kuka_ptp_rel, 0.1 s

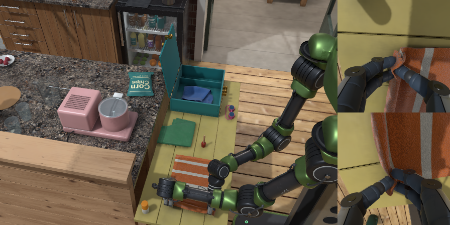R joints -42 6 90 29 -66 133, 401 138 38, 0 3 -100, -11 -99 -3, 0, tips 0 -8 145, 12 5 147, -12 6 147. L joints -2 22 69 39 -91 90, 597 135 38, 0 2 -100, -6 -100 -3, 0, tips 0 10 144, 12 -5 146, -12 -5 146. Torso joints 688. Base. Camera 438 921 1472, 14 -68 -72, -98 -20 -1

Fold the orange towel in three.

R: PTP_REL {A1 0.91, A2 -0.74, A3 1.76, A4 0.76, A5 -0.99, A6 -0.38}
L: PTP_REL {A1 -1.10, A2 0.31, A3 0.66, A4 -1.05, A5 -0.58, A6 1.67}
